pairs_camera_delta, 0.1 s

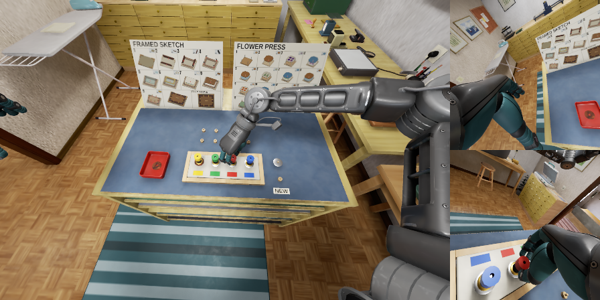R 30 28 559, 0 53 85, -76 55 -34, 25, tips 10 27 124, 24 66 125, 6 67 125, -10 44 55. L -412 -41 283, 0 53 85, 41 77 -49, 96, tips 15 12 123, 21 -106 124, 4 -106 125, -13 -107 122. Base. Head -24 58. Camera 1431, 0 -53 -85

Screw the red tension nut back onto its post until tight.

R: position x=+0 y=-2 z=-3 rotation rx=+0.0 ry=+0.1 rz=+0.1 grip=+15 thumb thumb_x=+4 thumb_y=-8 thumb_z=+0 index index_x=+0 index_y=+7 index_z=+0 middle middle_x=+0 middle_y=+6 middle_z=+0 ring ring_x=+0 ring_y=-1 ring_z=+5 | base forward=+0 left=+0 turn_left=+0.0
